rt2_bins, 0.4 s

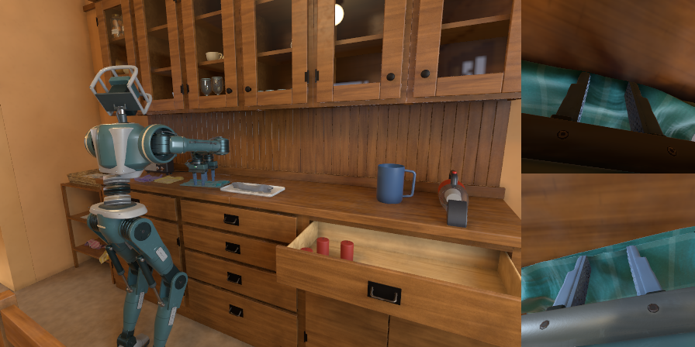R 454 -59 203, 0 0 -100, -17 99 0, 44. L 577 -38 202, 0 0 -100, 17 -99 0, 42. Base. Camera -834 -1260 599, 85 50 -20, 50 -86 -3

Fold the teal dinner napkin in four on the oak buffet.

0 128 128 124 128 128 128 153 128 128 124 128 128 128 157 128 128 128
